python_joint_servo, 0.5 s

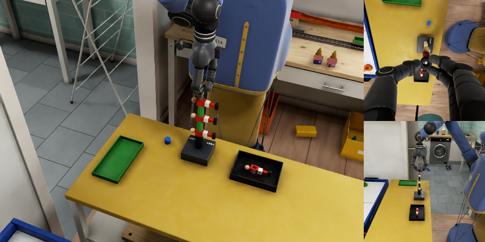R joints 145 15 -116 103 -69 49 -4, 653 34 303, 0 1 -100, -100 0 0, 16, tips 0 -19 175, 15 20 177, -15 20 177. Torso joints 503. Camera 1595 313 1042, -70 -26 -67, -36 93 2
arm.servo_j([2.526, 0.258, -2.016, 1.789, -1.196, 0.856, -0.077])
arm.gripper.move(0.016)
arm.move_thumb(0.000, -0.019, 0.175)
arm.move_index(0.015, 0.020, 0.177)
arm.move_middle(-0.015, 0.020, 0.177)
torso.move(0.503)

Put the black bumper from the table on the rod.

arm.servo_j([2.500, 0.265, -2.009, 1.815, -1.183, 0.821, -0.051])
arm.gripper.move(0.002)
arm.move_thumb(0.000, -0.014, 0.173)
arm.move_index(0.015, 0.016, 0.176)
arm.move_middle(-0.015, 0.015, 0.176)
